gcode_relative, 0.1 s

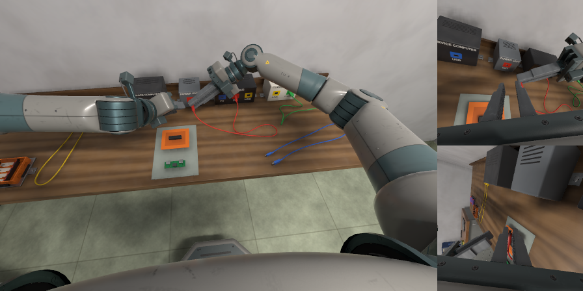R 652 35 99, -13 82 -56, 9 -55 -83, 10. L 605 89 128, 71 -34 -62, 1 -87 50, 25. Base. Camera 129 -7 565, 57 -6 -82, -10 -100 0

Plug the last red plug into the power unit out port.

T1 G91 G1 X1.6 Y0.2 Z-0.1 A0.5 B-0.3 C-0.8 S0.5
T2 G91 G1 X0.1 Y-2.4 Z-0.3
